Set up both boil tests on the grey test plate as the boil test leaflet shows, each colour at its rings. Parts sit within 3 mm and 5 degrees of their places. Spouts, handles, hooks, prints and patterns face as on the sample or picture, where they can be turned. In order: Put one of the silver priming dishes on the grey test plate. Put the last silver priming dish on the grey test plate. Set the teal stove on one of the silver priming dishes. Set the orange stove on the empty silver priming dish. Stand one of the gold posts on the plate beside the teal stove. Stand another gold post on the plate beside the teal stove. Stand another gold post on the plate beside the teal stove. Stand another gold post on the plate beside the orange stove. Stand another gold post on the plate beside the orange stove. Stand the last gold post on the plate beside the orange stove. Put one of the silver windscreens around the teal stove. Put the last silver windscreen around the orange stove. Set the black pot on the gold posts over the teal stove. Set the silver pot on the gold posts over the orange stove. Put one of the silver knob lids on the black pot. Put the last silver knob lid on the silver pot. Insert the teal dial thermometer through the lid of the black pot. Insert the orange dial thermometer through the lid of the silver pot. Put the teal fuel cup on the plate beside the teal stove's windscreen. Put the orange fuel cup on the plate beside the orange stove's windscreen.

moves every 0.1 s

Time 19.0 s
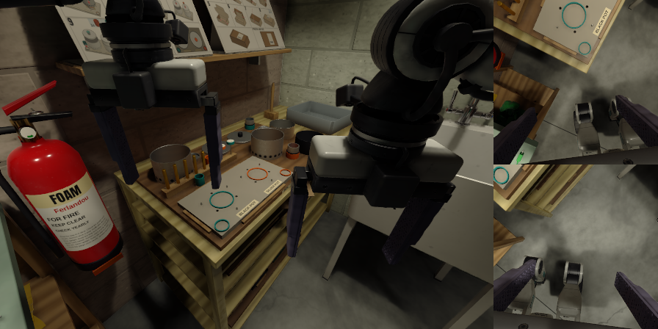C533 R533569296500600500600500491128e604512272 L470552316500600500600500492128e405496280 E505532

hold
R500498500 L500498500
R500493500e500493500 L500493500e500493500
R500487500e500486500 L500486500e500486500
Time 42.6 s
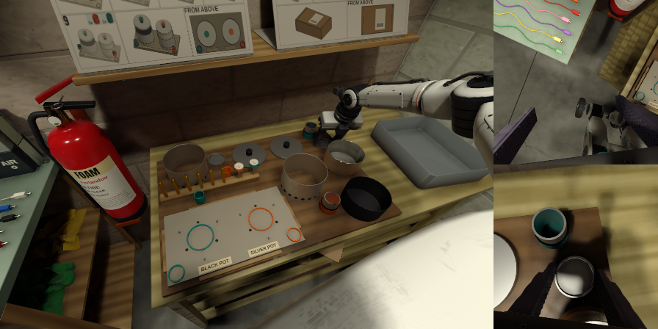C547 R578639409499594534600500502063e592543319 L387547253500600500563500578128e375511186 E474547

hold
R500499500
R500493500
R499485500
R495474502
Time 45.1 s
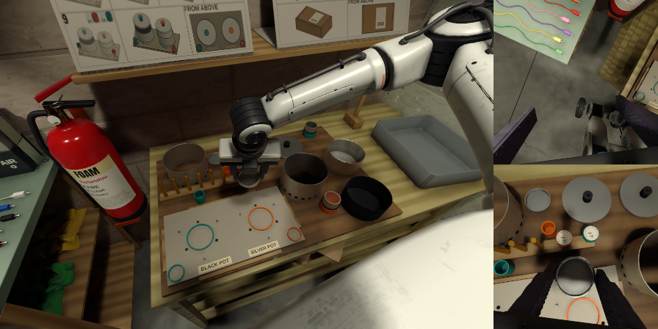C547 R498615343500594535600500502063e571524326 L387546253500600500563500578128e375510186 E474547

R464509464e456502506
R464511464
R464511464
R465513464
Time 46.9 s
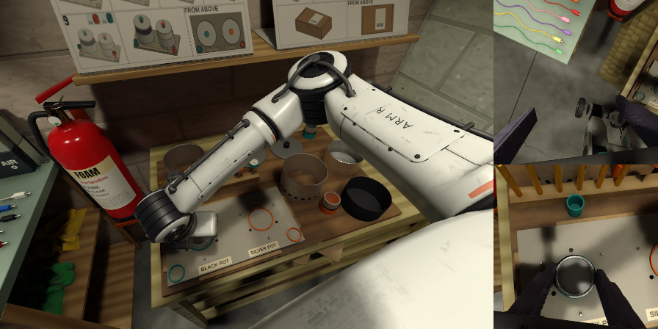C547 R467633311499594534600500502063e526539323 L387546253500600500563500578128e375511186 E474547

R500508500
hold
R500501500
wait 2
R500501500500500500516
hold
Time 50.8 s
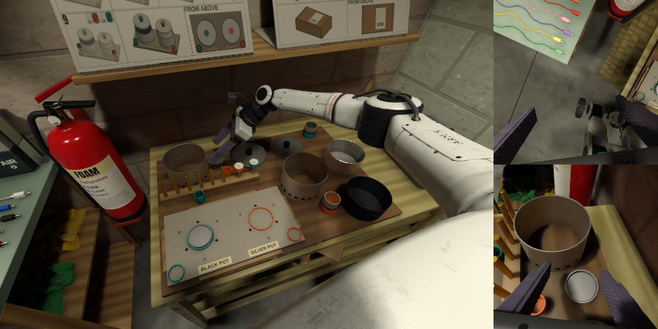C547 R470626382433574499500501600079e562555326 L387546253500600500563500578128e375511186 E474547

R497522516502497500500
R498513510502499500500
R500504504501500500500
hold
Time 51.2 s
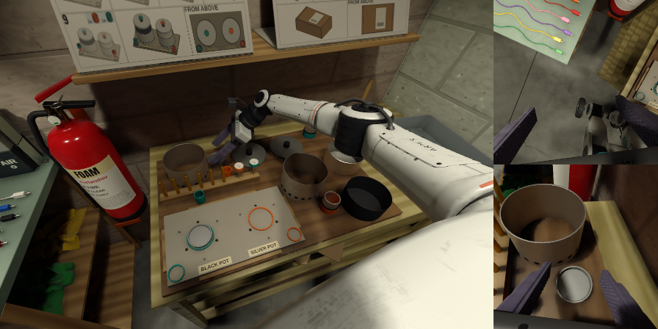C547 R469631385433574498497500600079e552560325 L387546253500600500563500578128e375511186 E474547

hold
hold
hold
R501507501
R502514501
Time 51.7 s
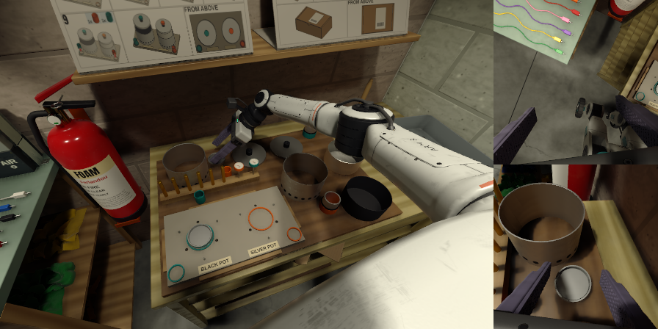C547 R469632386433574499498500600079e552560325 L387546253500600500563500578128e375511186 E474547

R501516500
R500515499
R500509500
hold
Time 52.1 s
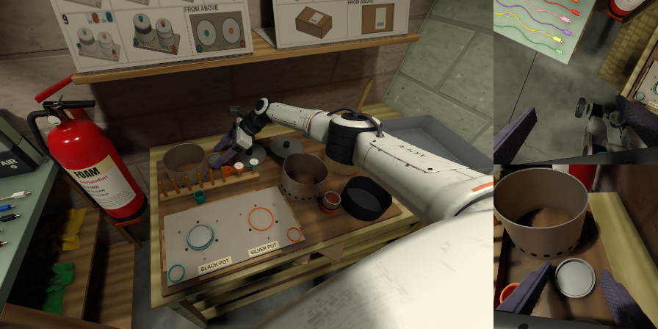C547 R470638385433574498498500600079e548563324 L387546253500600500563500578128e375511186 E474547

hold
R500500500500500500480
hold
hold
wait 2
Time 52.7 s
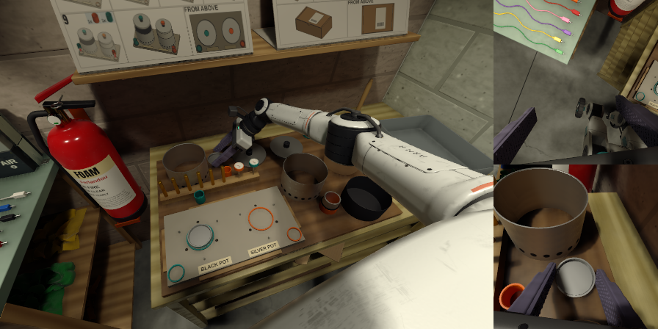C547 R470638386433574498498500600063e548563324 L387546253500600500563500578128e375511186 E474547

hold
R500499500
R500493500
R501485500
R505477493e531483505
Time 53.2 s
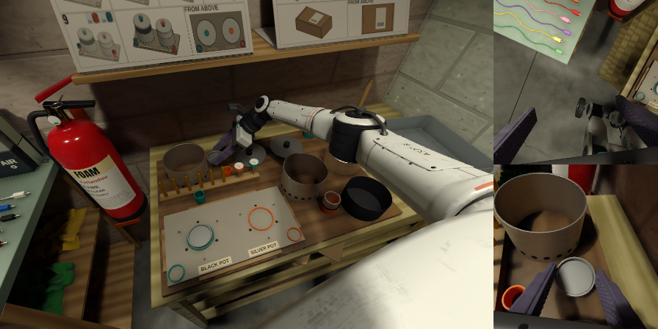C547 R470635385433574499498500600063e551562324 L387546253500600500563500578128e375511186 E474547

R511472485500501500500
R516470477499502500500
R519469471499502500500
R521469466500502500500
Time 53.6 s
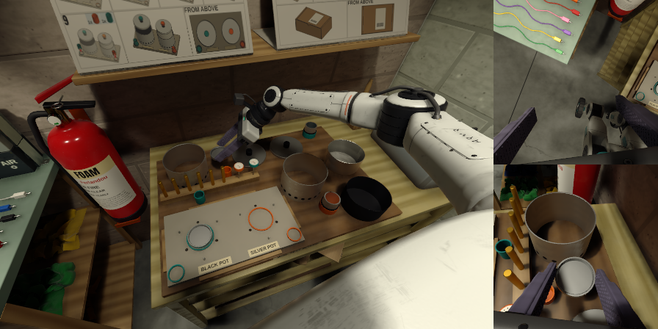C547 R476622377433575501501500600063e573552325 L387546253500600500563500578128e375511186 E474547

R523470462499503501500
R524474460499504501500e548477483
R525478459499505500500e544478480
R526482457499505500500e541483477
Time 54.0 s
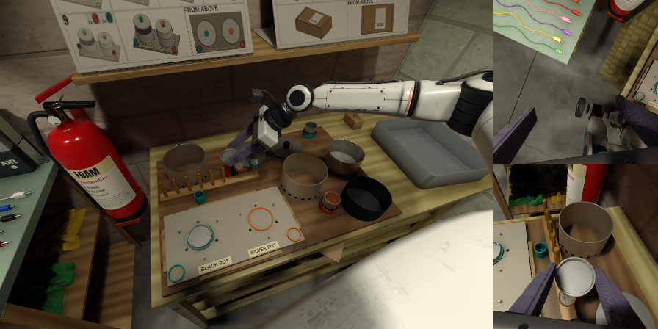C547 R487610360433574507509499600063e595542318 L387546253500600500563500578128e375511186 E474547

R526488456499505500500
R527497456499505499500
R526505456500505499500
R524518458500504500500
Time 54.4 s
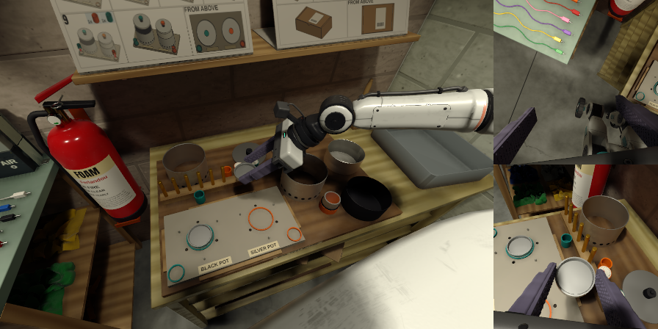C547 R499608340434574513518499598063e611539305 L387546253500600500563500578128e375511186 E474547

R520528462499504500500
R516536469499503500500
R511539476500502500500
R507535483500501500500
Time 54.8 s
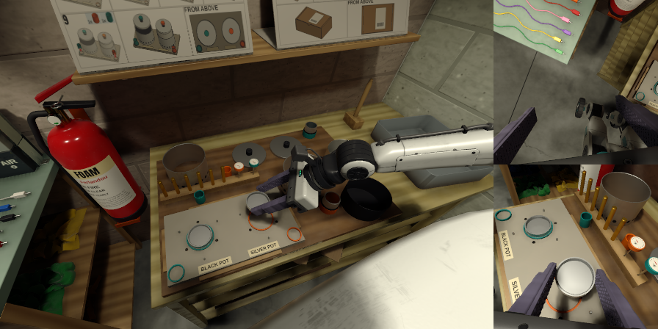C547 R506623326435574516523500597063e617542298 L387546253500600500563500578128e375511186 E474547

R504527489
R502516495
R501506498
hold
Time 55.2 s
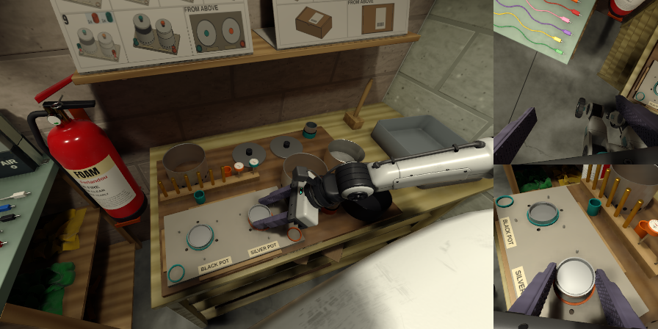C547 R508630323435574516523500597063e616544299 L387546253500600500563500578128e375511186 E474547

hold
R500500501
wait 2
R500500501
hold
